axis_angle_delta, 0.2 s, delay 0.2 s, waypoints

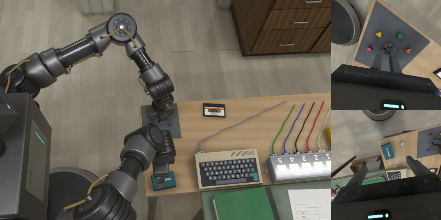R 505 -25 1031, 0 0 -100, 0 100 0, 110. L 542 247 828, -1 0 -100, 96 30 0, 21. Camera 433 -340 2098, 10 44 -89, 99 -10 6

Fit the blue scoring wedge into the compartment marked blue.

right position: 0.0 0.0 0.0
left position: 0.0 0.0 -0.4; rotation: -0.23 -0.94 -0.25 0.1
